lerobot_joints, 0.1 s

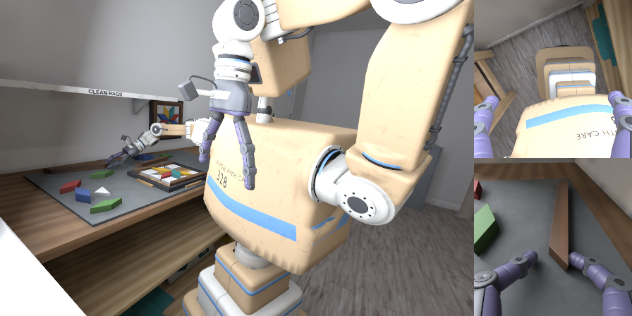R joints 109 116 -106 68 -43 43 140, 296 -717 803, 85 14 -50, 16 -99 0, 35, tips 0 -26 146, 0 25 146. L joints 162 13 -91 110 -74 65 -74, 227 97 1032, 0 0 -100, -1 -100 0, 126, tips 0 75 146, 0 -74 147. Torso joints 319. Base. Camera 449 401 1145, -62 -75 -24, -78 61 11
{"right_j1.pos": 108.9, "right_j2.pos": 115.6, "right_j3.pos": -106.2, "right_j4.pos": 68.5, "right_j5.pos": -42.5, "right_j6.pos": 42.8, "right_j7.pos": 139.7, "right_grip.pos": 28, "right_thumb_x.pos": 0.0, "right_thumb_y.pos": -26.1, "right_thumb_z.pos": 146.1, "right_index_x.pos": 0.0, "right_index_y.pos": 25.5, "right_index_z.pos": 146.4, "left_j1.pos": 161.7, "left_j2.pos": 13.0, "left_j3.pos": -91.2, "left_j4.pos": 109.7, "left_j5.pos": -73.9, "left_j6.pos": 64.8, "left_j7.pos": -74.1, "left_grip.pos": 100, "left_thumb_x.pos": 0.0, "left_thumb_y.pos": 74.6, "left_thumb_z.pos": 146.0, "left_index_x.pos": 0.0, "left_index_y.pos": -74.0, "left_index_z.pos": 146.6, "t1.pos": 318.8, "forward.pos": 0.0, "left.pos": 0.0, "turn_left.pos": 0.0}

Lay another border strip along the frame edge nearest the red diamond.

{"right_j1.pos": 107.6, "right_j2.pos": 115.0, "right_j3.pos": -104.4, "right_j4.pos": 67.7, "right_j5.pos": -43.4, "right_j6.pos": 43.6, "right_j7.pos": 139.8, "right_grip.pos": 28, "right_thumb_x.pos": 0.0, "right_thumb_y.pos": -26.2, "right_thumb_z.pos": 146.1, "right_index_x.pos": 0.0, "right_index_y.pos": 25.3, "right_index_z.pos": 146.3, "left_j1.pos": 161.6, "left_j2.pos": 13.0, "left_j3.pos": -91.2, "left_j4.pos": 109.7, "left_j5.pos": -73.9, "left_j6.pos": 64.8, "left_j7.pos": -74.1, "left_grip.pos": 100, "left_thumb_x.pos": 0.0, "left_thumb_y.pos": 74.6, "left_thumb_z.pos": 146.0, "left_index_x.pos": 0.0, "left_index_y.pos": -74.0, "left_index_z.pos": 146.6, "t1.pos": 318.8, "forward.pos": 0.2, "left.pos": -0.1, "turn_left.pos": 0.0}
